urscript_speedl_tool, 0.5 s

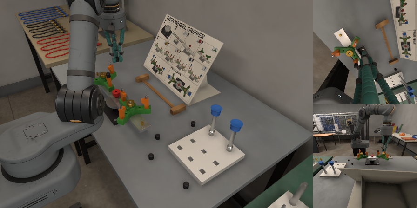R -170 482 916, 0 100 -1, 66 0 75, 17. Base. Camera 1523, 0 63 78, 100 0 0

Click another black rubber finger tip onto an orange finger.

speedl(in_tool([0.086, 0.007, 0.036, 0.00, 0.00, 0.00]), a=5)
rq_move(240)
set_base([0.000, 0.000, 0.000])
